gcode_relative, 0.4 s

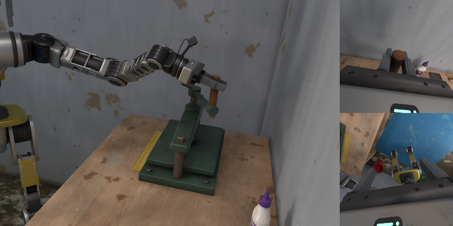R 340 31 481, 0 0 -100, 0 -100 0, 110. L 634 605 340, 70 66 -28, 69 -72 0, 25. Camera 1293 -5 624, -77 50 -40, 52 85 8

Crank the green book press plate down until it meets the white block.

T2 G91 G1 X-57.7 Y-76.9 Z-1.3 A-0.1 B0.0 C-1.9 S13.9
